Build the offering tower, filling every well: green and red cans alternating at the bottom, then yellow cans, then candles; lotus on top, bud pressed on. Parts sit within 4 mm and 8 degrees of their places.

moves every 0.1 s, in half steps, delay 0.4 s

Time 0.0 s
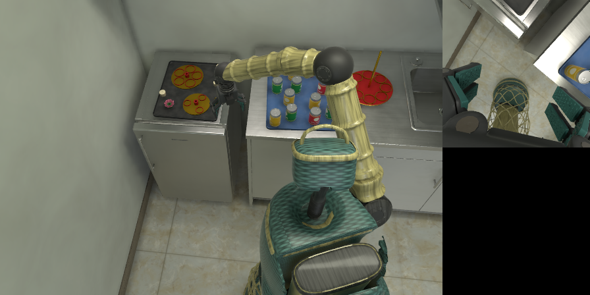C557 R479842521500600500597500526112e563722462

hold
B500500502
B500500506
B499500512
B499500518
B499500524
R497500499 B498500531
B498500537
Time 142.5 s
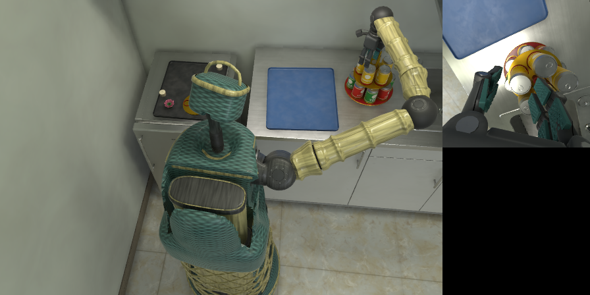C557 R637836583500600501571499570057e645784462

R394530506499500503500
R394528506
R391528505
R393526504e479484541
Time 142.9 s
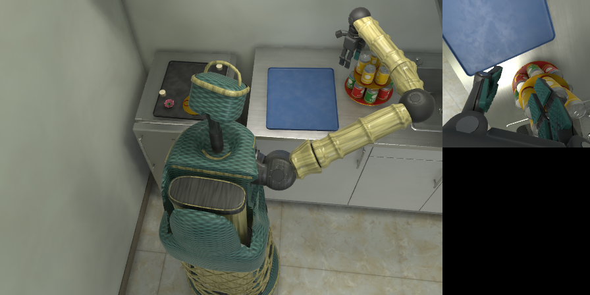C557 R615838584501600500571499570057e643779466

R393528504e478488544
R394530506501500502486e472484549
R394528506e469480551
R391526505e465480556
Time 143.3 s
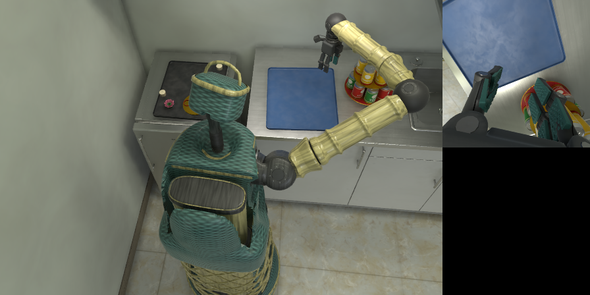C557 R592844585501600500571500570057e639775473

R391526505e461482558
R394528506e458484560
R394528506e452484563
R394528506e449484565
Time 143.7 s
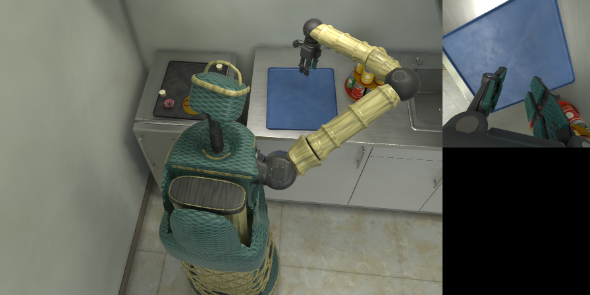C557 R570850586501600500571500570043e633771484

R391530505e445486567
R391528505e441488567
R394528506e438490566
R394528506501502502500e435492565
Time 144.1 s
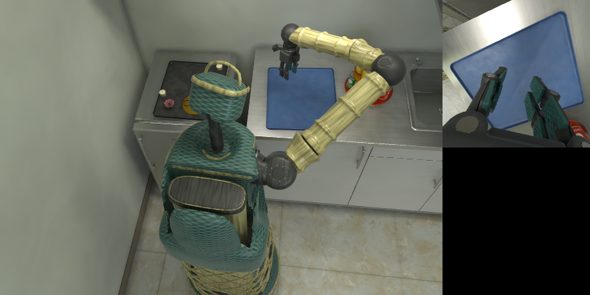C557 R547856587501600500571500570043e623767497

R394528506e431494565
R394528506e428498565
R392528507e424500565
R394528506e420502562
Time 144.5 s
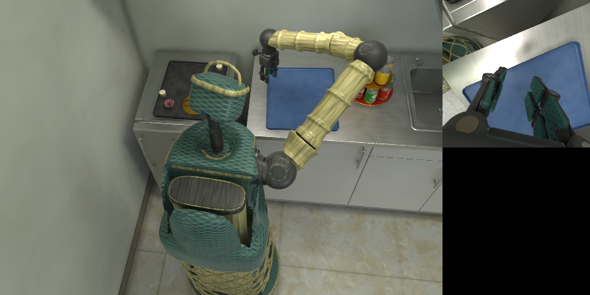C557 R524862588501600500572500570043e610763511

R394528506e418506559
R394528506e416508555
R394528506e415512553
R394528506e412512551
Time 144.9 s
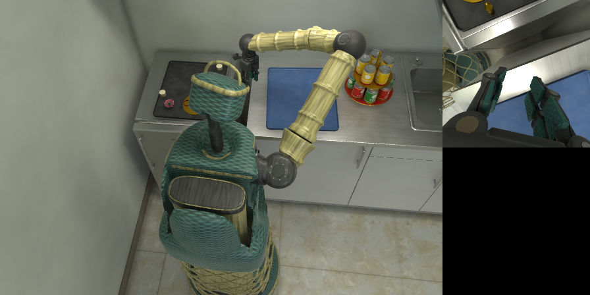C557 R504867589500600500572500569043e594762526

R394526506e410514547
R391528505e408518544
R392528507e408520539
R395528508e404522537
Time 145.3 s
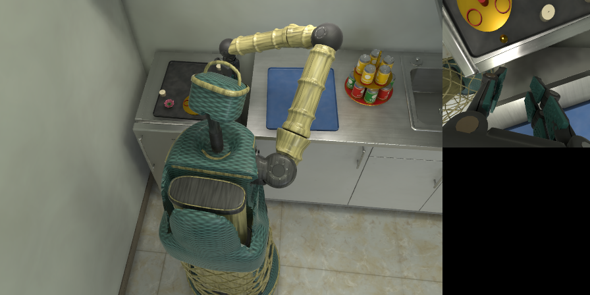C557 R478874591500600500572500569043e576763538

R394530506e406526533
R395532505e407530531
R412540505e419534527
R431548504e433536523
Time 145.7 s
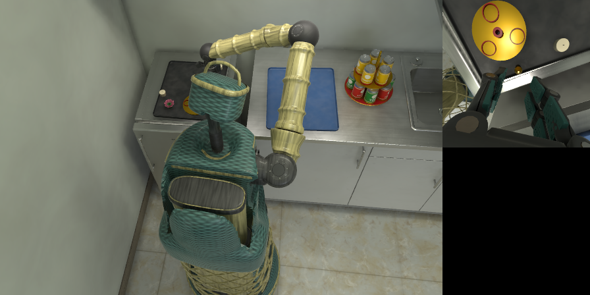C557 R455880592500600500572500569043e556767548

R460554502e455534518
R483552502e474530514
R496532502e490516508
Re497506504
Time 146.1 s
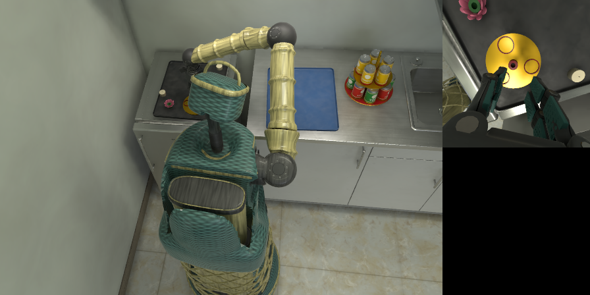C557 R435888593500600499572500569043e536773554

R500500500
hold
hold
hold
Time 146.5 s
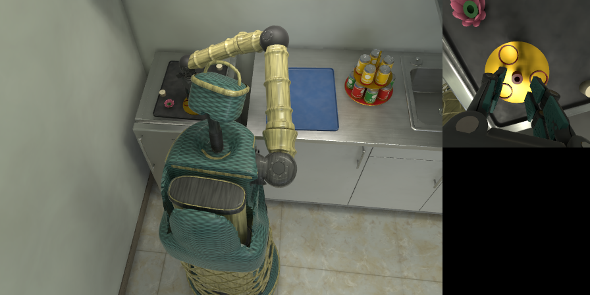C557 R431897593500600500572500569043e529779558

hold
R503500501
hold
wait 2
R499516498
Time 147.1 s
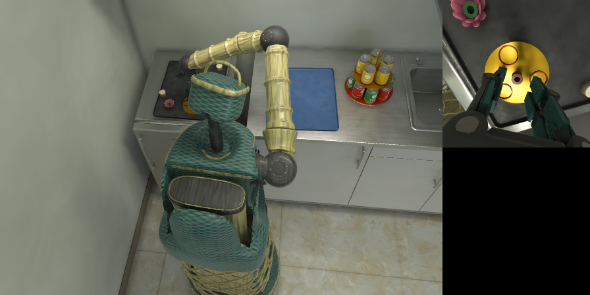C557 R431897593500600500572500569043e530779558

R500532500
R500542500e491524509
R500538500e491524509
R499528498e492518507
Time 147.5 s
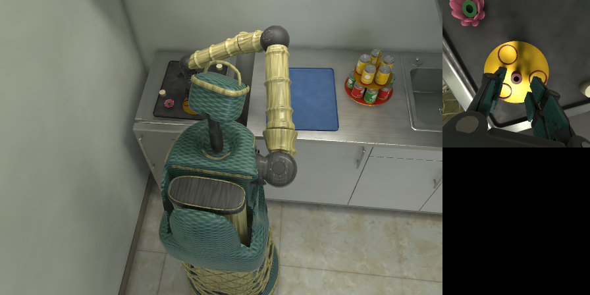C557 R431897593500600500572500569043e530779558

R500516500500502500460e493510504
R500510500500502500460e496506502
R500506500502500499460e498504501
R500502500502500499472e498502501
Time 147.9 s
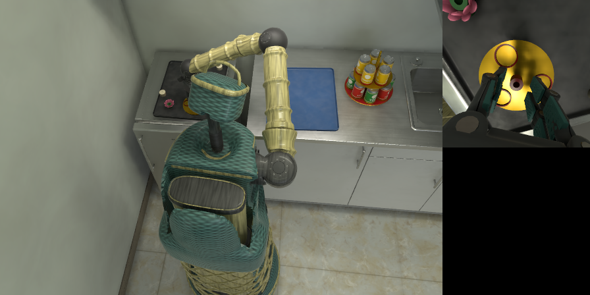C557 R431905593500600500572500569043e528783559

R501502497500500500500
hold
hold
R500502500
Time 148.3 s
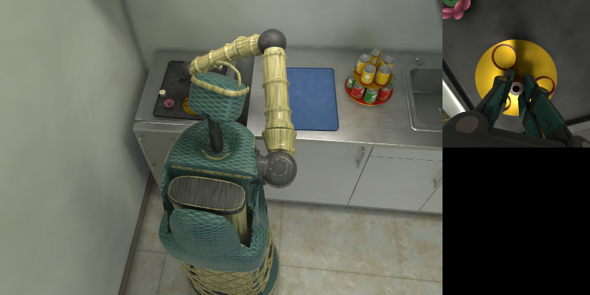C557 R431907594500600500573500569019e527785560

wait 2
R500476500
R500448500
R500414500e518456483
R506398499e527450478
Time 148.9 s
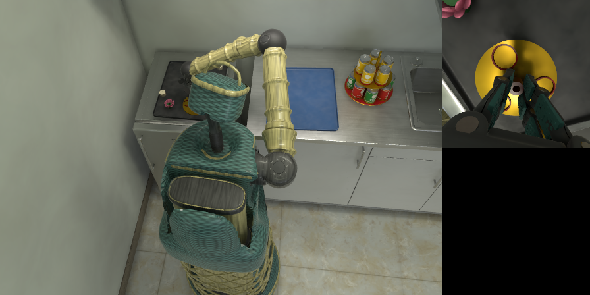C557 R431907593500600500572500569019e528785560

R526396502e543446474
R547406499e560450472
R572422499498498501500e577458469
R591436500497496499500e589464467
